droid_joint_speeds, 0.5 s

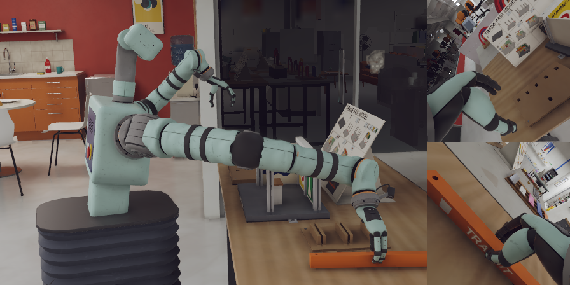R joints 74 70 -81 52 97 -101 140, 536 -610 885, 0 0 -100, -27 -96 0, 17, tips 14 23 104, 17 53 105, 4 53 105. L joints 47 74 6 108 121 -123 62, 479 370 1133, 0 0 -100, -98 20 0, 61, tips 9 -3 104, 18 -77 105, 3 -77 105. Torso joints 225. Base. Camera -163 -1654 1413, 28 94 -20, 96 -29 -3

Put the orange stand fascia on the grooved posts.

[0.20, 0.22, 0.08, 0.23, 0.11, -0.29, -0.04, 0.97, 0.000, 0.000, 0.000, 0.000, 0.000, 0.000, 0.000, 0.000, 0.000, 0.00, 0.00, 0.00, 0.00, 0.00, 0.00, 0.00, 0.24, 0.000, 0.000, 0.000, 0.000, 0.000, 0.000, 0.000, 0.000, 0.000, 0.000, 0.000, 0.000, 0.000]
